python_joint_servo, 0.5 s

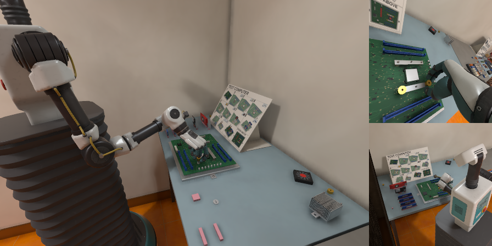R joints 4 7 96 -29 -84 65, 420 -369 56, 1 -3 -100, 41 -91 3, 19, tips 16 30 124, 24 63 125, 6 64 125, -10 40 58, -22 41 53. Torso joints 424. Base. Camera -21 -825 510, 58 71 -41, 76 -65 -6
arm.servo_j([0.076, 0.121, 1.669, -0.499, -1.461, 1.143])
arm.gripper.move(0.019)
arm.move_thumb(0.016, 0.030, 0.124)
arm.move_index(0.024, 0.063, 0.125)
arm.move_middle(0.006, 0.064, 0.125)
arm.move_ring(-0.010, 0.040, 0.058)
arm.move_little(-0.022, 0.041, 0.053)
torso.move(0.424)
base.move(0.000, 0.000, 0.000)

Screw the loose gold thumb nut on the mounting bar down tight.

arm.servo_j([-0.146, 0.504, 1.884, 0.312, -1.037, 0.297])
arm.gripper.move(0.020)
arm.move_thumb(0.016, 0.029, 0.124)
arm.move_index(0.024, 0.064, 0.126)
arm.move_middle(0.006, 0.065, 0.125)
arm.move_ring(-0.010, 0.040, 0.064)
arm.move_little(-0.021, 0.039, 0.059)
